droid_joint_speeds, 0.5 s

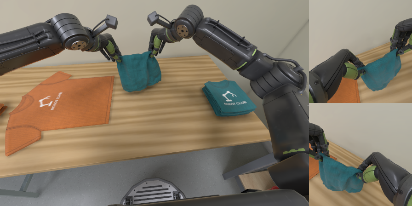R joints 86 30 -68 88 62 -62 52, 619 -36 230, 14 37 -92, 96 18 22, 3, tips 13 35 125, 18 52 126, 4 53 125, -13 47 122, -27 49 110. L joints 103 42 -91 101 61 -59 79, 596 103 228, 22 -33 -92, -97 -8 -21, 3, tips 15 -34 125, 21 -52 126, 4 -52 126, -13 -47 121, -28 -49 109. Torso joints 338. Base. Head -5 50. Camera 100 -7 503, 64 -6 -77, -9 -100 0

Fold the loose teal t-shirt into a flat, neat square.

[0.12, -0.05, 0.05, -0.04, 0.04, -0.19, 0.13, 1.00, 0.000, 0.000, 0.000, 0.000, 0.000, 0.000, 0.000, 0.000, 0.000, 0.000, 0.000, 0.000, 0.000, 0.000, 0.000, 0.08, -0.04, 0.09, -0.11, 0.20, -0.09, -0.11, 1.00, 0.000, 0.000, 0.000, 0.000, 0.000, 0.000, 0.000, 0.000, 0.000, 0.000, 0.000, 0.000, 0.000, 0.000, 0.000, 0.000, 0.000, 0.000, 0.000, 0.00, 0.00]
